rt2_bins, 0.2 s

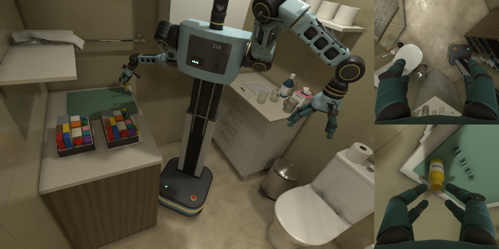R -136 -651 99, 4 -47 -88, 100 10 -1, 33, tips 18 -25 131, 19 24 131, -19 25 131, -19 -25 131. L 325 465 461, 0 0 -100, 0 -100 0, 112, tips 19 66 131, 19 -66 131, -19 -66 131, -19 66 131. Base. Camera 1005 190 863, -75 -19 -64, -35 93 13

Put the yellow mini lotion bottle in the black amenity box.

0 128 128 126 128 128 128 179 128 128 128 128 128 128 128 128 128 128 128 128 128 128 128 128 128 128 0 128 128 128 128 128 128 128 128 128 128 128 128 128 128 128
